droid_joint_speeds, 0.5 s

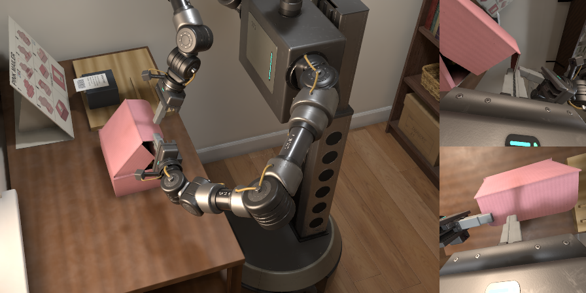R joints 126 -11 -115 112 -62 1 31, 473 31 985, 42 -1 -91, -1 -100 0, 0. L joints 74 49 -109 105 15 34 -36, 493 87 961, 1 -100 0, -25 0 97, 2. Torso joints 685. Base. Camera 750 1309 2096, -26 -68 -69, -94 34 2

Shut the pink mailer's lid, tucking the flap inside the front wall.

[-0.04, -0.04, -0.01, -0.05, 0.00, -0.02, 0.00, 1.00, 0.09, 0.09, -0.08, -0.04, 0.03, 0.14, 0.02, 0.87, 0.000, 0.000, 0.000, 0.000]
